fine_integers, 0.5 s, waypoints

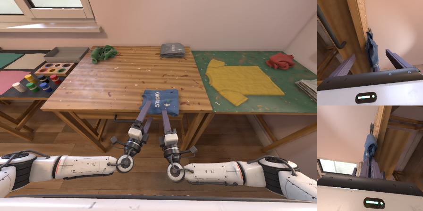R 477 -23 835, 99 14 0, 0 0 -100, 9. L 495 52 828, 95 -30 0, 0 0 100, 120. Base. Camera 147 1 1303, 63 1 -77, 1 -100 0
47699,-2295,83463,-12780,11010,-11051,896,49453,5216,82792,13395,9838,9743,11985,0,0,0

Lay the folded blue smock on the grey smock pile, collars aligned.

44326,-1569,83894,-12792,11019,-11054,887,49448,5218,82796,13394,9838,9744,11985,0,7,-2
